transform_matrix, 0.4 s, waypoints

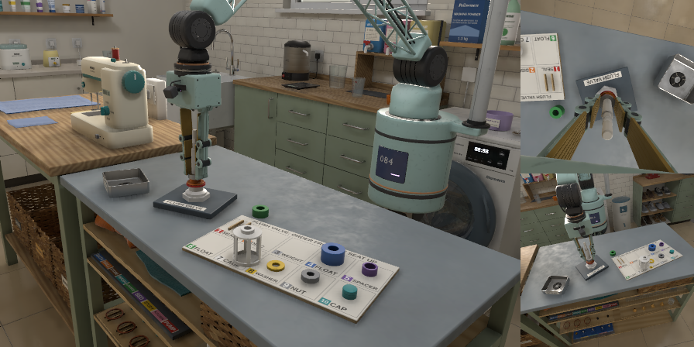R 926 -81 103, 0 0 -100, 5 -100 0, 36. Camera 1529 843 477, -63 -70 -33, -75 66 3
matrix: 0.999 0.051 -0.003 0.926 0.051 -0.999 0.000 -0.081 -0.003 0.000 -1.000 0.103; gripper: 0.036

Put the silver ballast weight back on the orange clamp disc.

matrix: 0.999 0.051 0.001 0.926 0.051 -0.999 0.000 -0.081 0.001 0.000 -1.000 0.101; gripper: 0.049
